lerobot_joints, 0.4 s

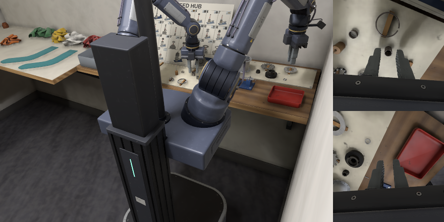R joints -4 26 -27 89 -8 60 42, 474 -369 978, 0 0 -100, -84 -54 0, 15. L joints -14 41 9 109 -37 44 66, 416 71 877, 0 0 -100, 26 -97 0, 27. Torso joints 517. Base. Camera -661 -476 1501, 67 46 -58, 51 -86 -9
{"right_j1.pos": -4.5, "right_j2.pos": 26.4, "right_j3.pos": -27.0, "right_j4.pos": 89.2, "right_j5.pos": -8.5, "right_j6.pos": 60.1, "right_j7.pos": 41.8, "right_grip.pos": 14, "left_j1.pos": -13.8, "left_j2.pos": 41.2, "left_j3.pos": 8.8, "left_j4.pos": 109.1, "left_j5.pos": -37.0, "left_j6.pos": 43.6, "left_j7.pos": 65.7, "left_grip.pos": 24, "t1.pos": 517.3, "forward.pos": 0.0, "left.pos": 0.0, "turn_left.pos": 0.0}

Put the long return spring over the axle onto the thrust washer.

{"right_j1.pos": -4.5, "right_j2.pos": 26.4, "right_j3.pos": -27.0, "right_j4.pos": 89.2, "right_j5.pos": -8.5, "right_j6.pos": 60.1, "right_j7.pos": 41.8, "right_grip.pos": 14, "left_j1.pos": -14.1, "left_j2.pos": 43.2, "left_j3.pos": 7.5, "left_j4.pos": 109.4, "left_j5.pos": -38.2, "left_j6.pos": 41.1, "left_j7.pos": 67.1, "left_grip.pos": 24, "t1.pos": 517.4, "forward.pos": 0.1, "left.pos": 0.0, "turn_left.pos": 0.0}
